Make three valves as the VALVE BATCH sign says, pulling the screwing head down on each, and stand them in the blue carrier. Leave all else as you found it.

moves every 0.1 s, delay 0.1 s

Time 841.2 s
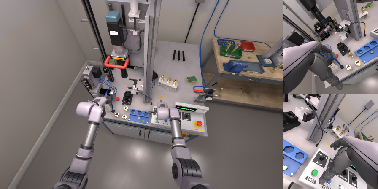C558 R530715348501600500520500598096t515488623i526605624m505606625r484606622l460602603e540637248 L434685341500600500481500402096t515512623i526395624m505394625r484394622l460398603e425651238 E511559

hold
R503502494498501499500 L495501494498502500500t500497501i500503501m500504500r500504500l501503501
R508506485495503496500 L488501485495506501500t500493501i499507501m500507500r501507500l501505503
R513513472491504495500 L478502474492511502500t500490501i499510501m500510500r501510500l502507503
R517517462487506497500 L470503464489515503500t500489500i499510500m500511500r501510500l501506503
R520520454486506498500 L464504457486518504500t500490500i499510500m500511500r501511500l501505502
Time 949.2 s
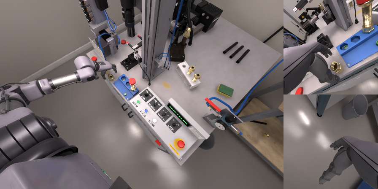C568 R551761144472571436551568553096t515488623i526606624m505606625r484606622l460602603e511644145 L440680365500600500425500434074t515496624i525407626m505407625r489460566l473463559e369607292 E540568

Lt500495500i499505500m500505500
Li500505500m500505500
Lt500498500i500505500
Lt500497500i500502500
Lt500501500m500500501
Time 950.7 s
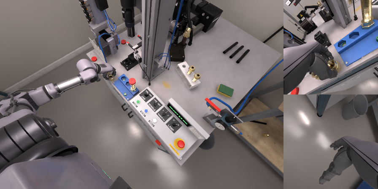C568 R551761144472571436551568553096t515488623i526606624m505606625r484606622l460602603e511644144 L440686365500600500425500434035t515479624i523428625m505430625r489460566l473463559e372614289 E540568

Lt500496500i500500499m500505500
Lt500499500i500502500m500501500
Lt500493498i500504499m500503498r500500499l500500499
Lt500490498i499506499m500505498r500499498l500500498
hold
Lt501491498m500506498r500499498l500499498
Lt501490498r500500498
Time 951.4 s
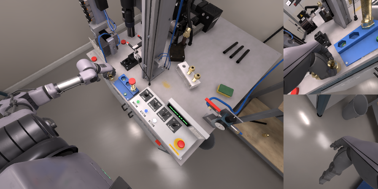C568 R551761144472571436551568553096t515488623i526606624m505606625r484606622l460602603e511644144 L440686365500600500425500434028t515476624i522433625m505433626r489459564l473462557e372614289 E540568

L500500500500500500500t501488498i500504500m500507498
Lt501487497i500505499m500508497l500500499
L500498500
L500497499t501484496i499507498m500510496r500500499
L500493500
L500485501t501482495i499508498m500511496r500499499l500500499
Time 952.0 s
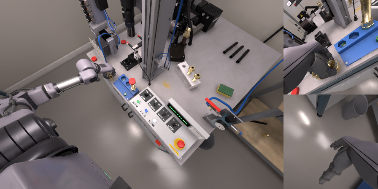C568 R551761144472571436551568553096t515488623i526606624m505606625r484606622l460602603e511644145 L440685365500600500425500434027t515475624i522433625m505433625r489459562l473462556e371613289 E540568

L503479505501498499500
L509475511501494497500t502480494i499508498m500512495r500500499
L517471520502489495500
L525466529504485492500t502478494i499509498m500513495r500500499l500499499
L529464535505482489500
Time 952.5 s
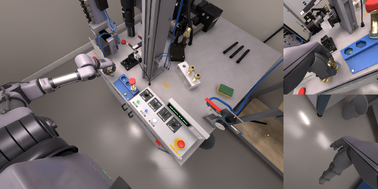C568 R550761144471571436551568553096t515488623i526606624m505606625r484606622l460602603e511644144 L443674370504600502431504427025t515474624i522434625m505434625r488459560l473462555e370607294 E540568

L531464538505482488500t502476493i499509498m500514495r500499499
L532467539504485489500t502475492i499510497m500515494
L531470538502490491500
L528478533501498494500t502474491i499511497m500516493r500500499l500500499
L524485529500506497500t502472491m500517493
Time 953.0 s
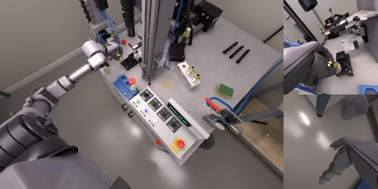C568 R551761144472571436551568553096t515488623i526606624m505606625r484606622l460602603e511644144 L460656390521597511456520412025t515474624i522435625m505433626r488458559l473461554e389624299 E540568

L520492523499513500500t503471489i499512496m500517492r500500499
L517497519501519502500
L516502516502523502500t503469489i499513496m500518492r500500499l500500499
L514506513503524500500t503469488m500519492
L514510511505522499500t504468487i499514495m500520491
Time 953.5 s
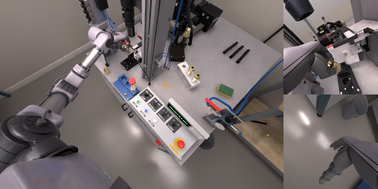C568 R551761144472571436551568553096t515488623i526606624m505606625r484606622l460602603e511644144 L471653402524597505434520427025t515474624i522435625m505433626r488458558l473461553e408625310 E540568

L513514511506518499500t504467486r500499499l500499499
L513518507508514503500t504466486i499515495m500521490
L513520503510511508500t504465485
L510520500509506509500
L506519500506503506500t505463484i499516494m500522489r500500499
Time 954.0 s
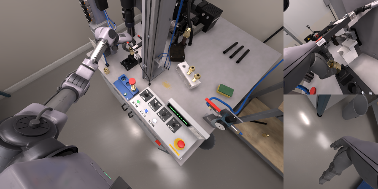C568 R551761144472571436551568553096t515488623i526606624m505606625r484606622l460602603e511644144 L479662406522597509414523454024t515473624i522435625m505433626r488457557l472460551e421624316 E540568

L502513500503501503500
hold
hold
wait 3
L499498501
hold
